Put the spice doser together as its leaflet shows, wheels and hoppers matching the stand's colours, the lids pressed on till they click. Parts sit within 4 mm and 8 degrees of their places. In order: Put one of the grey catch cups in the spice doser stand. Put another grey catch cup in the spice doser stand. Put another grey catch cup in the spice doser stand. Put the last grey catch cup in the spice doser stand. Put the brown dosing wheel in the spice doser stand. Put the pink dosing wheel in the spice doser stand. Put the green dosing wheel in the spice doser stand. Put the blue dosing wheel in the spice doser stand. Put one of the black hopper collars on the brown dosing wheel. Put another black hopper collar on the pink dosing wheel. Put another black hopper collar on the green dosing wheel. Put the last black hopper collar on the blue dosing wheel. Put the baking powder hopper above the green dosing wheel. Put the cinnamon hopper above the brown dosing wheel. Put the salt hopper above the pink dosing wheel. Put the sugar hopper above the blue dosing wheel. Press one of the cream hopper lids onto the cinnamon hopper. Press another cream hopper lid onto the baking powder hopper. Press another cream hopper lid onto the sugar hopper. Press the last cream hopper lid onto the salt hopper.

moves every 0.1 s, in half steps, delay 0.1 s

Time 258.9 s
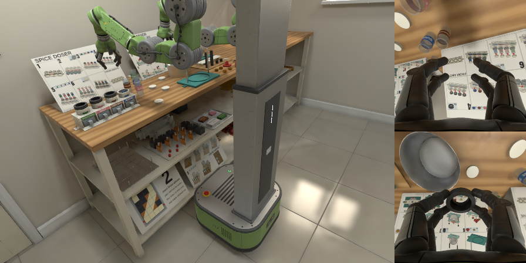C532 R446577622478596519434500425040t518473646i518529648m482530647r482472648e515554575 L379574562480591537413501451047t519532647i518469647m482469647r482531647e451550499

R584504492509500507500 L531504638495494499500
R584504492509500507500 L531510638495494499500
R584506492508500505500 L531520633496494498500
R581506491506498506500 L529532627497496499500
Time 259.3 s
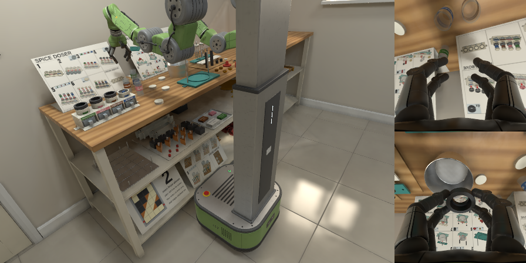C532 R462577620472592525434500425040t518473646i518529648m482530647r482472648e530562569 L385575591481593531415500447047t519532647i518469647m482469647r482531647e449542517

R572506492505500504500 L525550604498496501500
R563506493504500502500 L518560578498498501500
R547504493503500501500 L509558542
R534502494 L503548517
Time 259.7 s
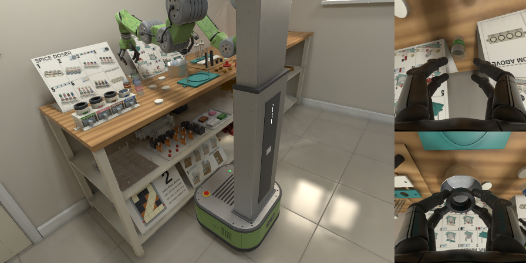C532 R476578619468590528434500425040t518473646i518529648m482530647r482472647e542568562 L390586611482594527416500445047t519532647i518469647m482469647r482531647e449536532

R519500496500500500500 L500530500
hold
hold
L500500496
